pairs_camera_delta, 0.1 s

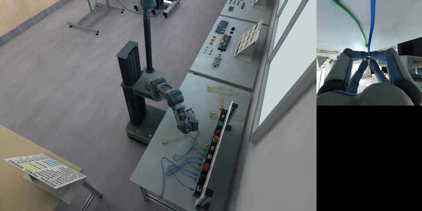R 231 59 1566, -6 -30 95, -75 -61 -24, 15, tips 0 -19 158, 20 0 157, 0 14 155, -17 0 155. Base. Camera 1385, -1 -59 -81

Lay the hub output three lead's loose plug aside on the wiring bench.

position x=-53 y=+11 z=-8 rotation rx=+0.2 ry=-5.3 rz=-6.1 grip=-15 thumb thumb_x=+0 thumb_y=+5 thumb_z=-2 index index_x=-7 index_y=+0 index_z=-3 middle middle_x=+0 middle_y=-2 middle_z=+0 ring ring_x=+3 ring_y=+0 ring_z=-1 | base forward=+0 left=+0 turn_left=+0.0
